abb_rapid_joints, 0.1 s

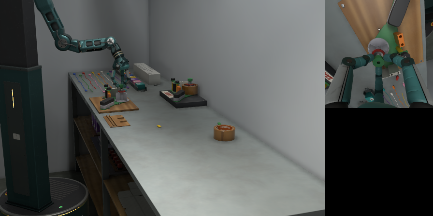R joints 60 15 80 -26 -65 -136, 262 -403 909, 0 1 -100, 16 99 1, 27, tips 0 -22 153, 19 11 152, -18 10 153. Torso joints 835. Base. Camera -2024 -1818 1526, 86 43 -27, 45 -89 0
MoveAbsJ [59.9,15.2,80.5,-26.3,-65.4,-136.5], vmax, fine, tool0;
g_MoveTo 26.6;
Set_thumb [0.0,-22.3,152.6];
Set_index [18.8,10.8,152.4];
Set_middle [-18.1,10.4,152.6];
Set_torso [835.5];
Set_base [0.0,0.0,0.0];

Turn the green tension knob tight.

MoveAbsJ [57.7,19.2,74.4,-36.0,-76.6,-113.1], vmax, fine, tool0;
g_MoveTo 9.4;
Set_thumb [0.0,-14.3,149.6];
Set_index [9.8,5.8,148.4];
Set_middle [-11.1,6.4,148.6];
Set_base [0.2,0.0,0.0];
